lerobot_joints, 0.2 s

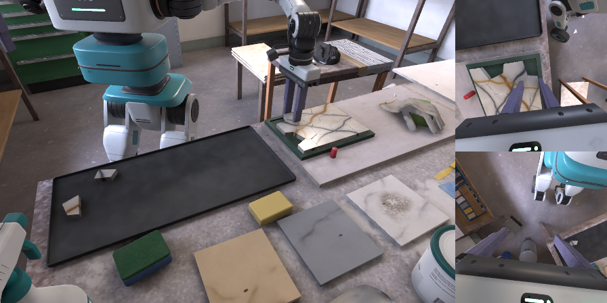R joints 132 49 -97 120 -54 98 -108, 321 -189 291, 0 0 -100, 0 100 0, 128. L joints 88 137 -98 119 -93 81 -72, 115 575 49, 0 0 -100, -82 -57 0, 40. Torso joints 303. Camera 870 540 508, -75 -17 -64, -21 98 -2
{"right_j1.pos": 132.0, "right_j2.pos": 49.4, "right_j3.pos": -96.8, "right_j4.pos": 120.0, "right_j5.pos": -53.8, "right_j6.pos": 98.2, "right_j7.pos": -108.4, "right_grip.pos": 100, "left_j1.pos": 87.8, "left_j2.pos": 136.5, "left_j3.pos": -98.4, "left_j4.pos": 119.0, "left_j5.pos": -93.3, "left_j6.pos": 80.5, "left_j7.pos": -72.3, "left_grip.pos": 32, "t1.pos": 302.9}

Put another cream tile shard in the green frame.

{"right_j1.pos": 132.0, "right_j2.pos": 49.4, "right_j3.pos": -96.8, "right_j4.pos": 120.0, "right_j5.pos": -53.8, "right_j6.pos": 98.2, "right_j7.pos": -108.4, "right_grip.pos": 100, "left_j1.pos": 87.7, "left_j2.pos": 136.6, "left_j3.pos": -98.3, "left_j4.pos": 119.1, "left_j5.pos": -93.3, "left_j6.pos": 80.5, "left_j7.pos": -72.3, "left_grip.pos": 43, "t1.pos": 302.9}
